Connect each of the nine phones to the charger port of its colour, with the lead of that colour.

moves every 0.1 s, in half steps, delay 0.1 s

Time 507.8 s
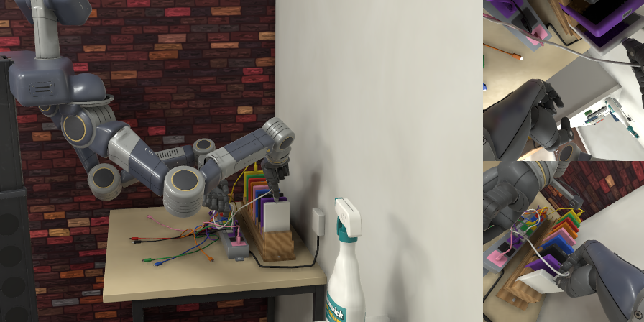C515 R522635679518598512481492598000t514538624i518553626m507544565r490541558l479540552e465608600 L488633661523481405494402518009t517470606i517435608m506457574r490460566l478461559e399631696

Rt506518493m500501498r499501499l500501499
hold
hold
R499500502498500504500i503483493r500502499
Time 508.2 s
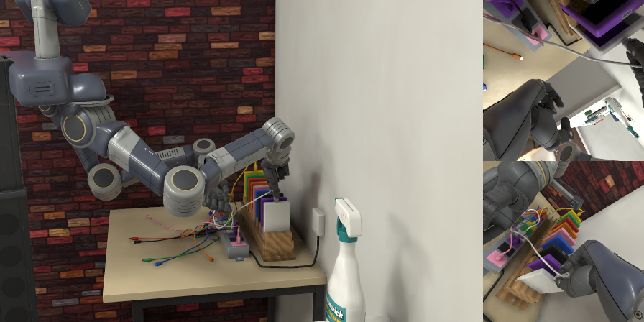C515 R522635679518598512481492598000t514538624i516553625m507545563r490542556l478542551e465608601 L489633661523481405494402518009t517470606i517435608m506457574r490460566l478461559e399631696

R502500501498500508500
R502502501499500511500
R502502501499500511500
R502504501497500510500
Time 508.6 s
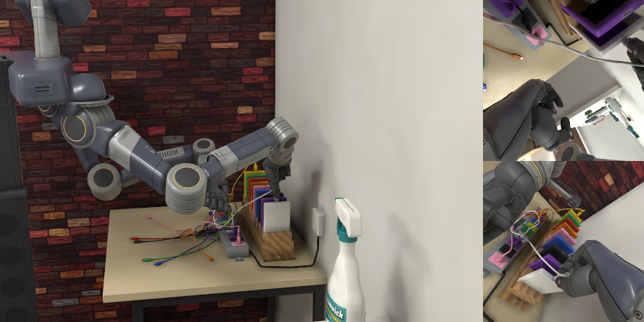C515 R522635679513599511481492598000t514538624i516554626m507545563r490543556l478542551e467607602 L488633661523481405494402518009t517470606i517435608m506457574r490460566l478461559e399631696

R502506501498498508500
R502508501499498506500
R500510500
hold
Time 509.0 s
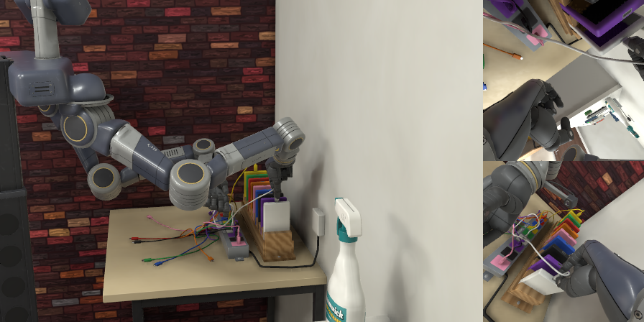C515 R523635679506599511481491598000t514539624i517554626m507545563r490543556l478542551e469605604 L488633661523481405494402518009t517470606i517435608m506457574r490460566l478461559e399631696

hold
R498508499498498499500
R498508499498494499500t507524489i505475487
R499508502500490500500t507526488i505473486
